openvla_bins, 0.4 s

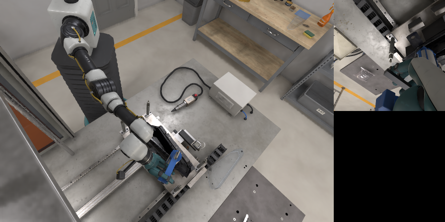R 9 278 724, 82 57 -1, -19 29 94, 70, tips 16 7 125, 27 98 127, 3 86 127, -18 73 125, -29 82 109. Base. Camera 1182, 11 -50 -86

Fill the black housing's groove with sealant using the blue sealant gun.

134 127 126 124 129 129 145 128 128 128 128 128 128 128 128 128 128 128 128 128 128 128 128 128 128
